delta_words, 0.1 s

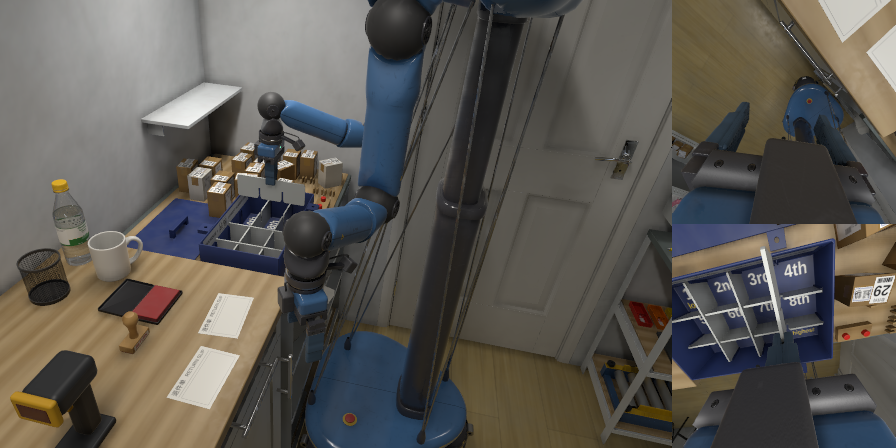R -151 640 1238, -2 100 1, 22 0 97, 3. L -19 639 625, 0 100 0, -38 0 93, 94. Base. Camera 1639, 3 53 85, 100 -6 0

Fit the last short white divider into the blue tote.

R down 5 away 2 tipaway 0 close 3 B500500500
